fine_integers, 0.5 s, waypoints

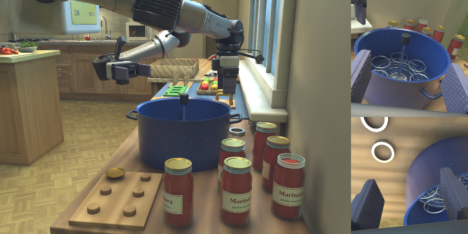R 566 -46 183, 0 0 -100, 20 -98 0, 71. L 274 -55 230, 82 -57 0, -57 -82 0, 86. Base. Camera 535 -1065 378, -13 95 -28, 99 13 0
56613,-4610,18289,31248,3187,-9,7051,27356,-5470,22955,18774,-5772,18771,8601,0,0,0

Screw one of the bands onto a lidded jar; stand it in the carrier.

53514,1697,9260,31166,3992,-15,7051,27349,-5470,22930,18774,-5778,18767,8601,-4,11,-3
